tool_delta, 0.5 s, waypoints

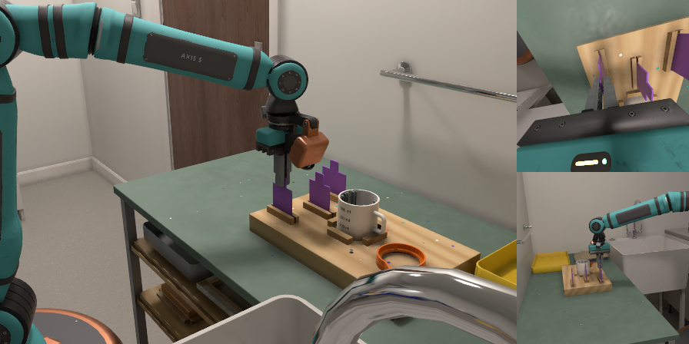R 50 438 1054, 0 100 0, 80 0 60, 5. Base. Camera 574, 0 37 93, 100 1 0

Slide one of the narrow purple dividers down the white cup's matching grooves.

R500501478500500500495 B500500500
